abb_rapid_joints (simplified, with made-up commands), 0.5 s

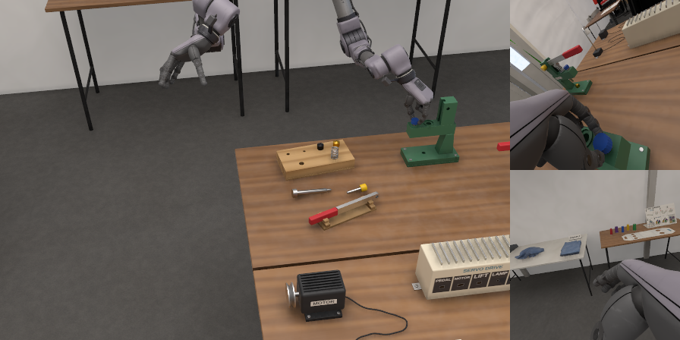R joints 60 0 81 136 103 -82, 722 -307 497, 69 -13 -71, -27 -96 -9, 96, tips 15 -12 123, 26 105 124, 5 106 125, -16 106 122, -40 102 103. L joints 15 16 91 -11 -80 46, 533 450 172, 0 1 -100, -68 -73 0, 5, tips 11 -33 123, 22 -63 125, 5 -45 63, -12 -42 56, -28 -40 51. Torso joints 570. Base. Camera 2187 -235 1330, -78 6 -62, 11 99 -4
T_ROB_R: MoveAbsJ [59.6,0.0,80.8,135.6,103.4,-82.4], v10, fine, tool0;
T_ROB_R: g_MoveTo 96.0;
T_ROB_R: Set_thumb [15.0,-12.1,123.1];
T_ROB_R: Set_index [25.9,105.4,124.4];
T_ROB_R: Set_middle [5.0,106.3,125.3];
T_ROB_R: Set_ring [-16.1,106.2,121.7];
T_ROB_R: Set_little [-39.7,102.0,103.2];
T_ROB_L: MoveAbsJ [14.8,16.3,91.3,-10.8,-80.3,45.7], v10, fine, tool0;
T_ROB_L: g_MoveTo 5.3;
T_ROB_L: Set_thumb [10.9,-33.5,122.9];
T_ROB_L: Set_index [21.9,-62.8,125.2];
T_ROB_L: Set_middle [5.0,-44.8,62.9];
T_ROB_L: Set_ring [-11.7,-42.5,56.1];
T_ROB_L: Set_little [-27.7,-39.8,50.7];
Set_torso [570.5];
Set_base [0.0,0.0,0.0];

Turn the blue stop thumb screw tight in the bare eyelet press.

T_ROB_R: MoveAbsJ [59.6,0.1,80.7,135.7,103.3,-82.4], v10, fine, tool0;
T_ROB_R: Set_thumb [15.0,-12.0,123.1];
T_ROB_R: Set_ring [-16.1,106.2,121.8];
T_ROB_L: MoveAbsJ [13.3,18.3,93.5,-4.4,-77.7,39.2], v60, fine, tool0;
T_ROB_L: g_MoveTo 0.0;
T_ROB_L: Set_thumb [22.0,-66.5,106.9];
T_ROB_L: Set_index [18.9,-26.8,105.2];
T_ROB_L: Set_middle [5.0,-44.9,62.7];
T_ROB_L: Set_ring [-11.6,-42.6,56.0];
T_ROB_L: Set_little [-27.4,-39.6,51.2];
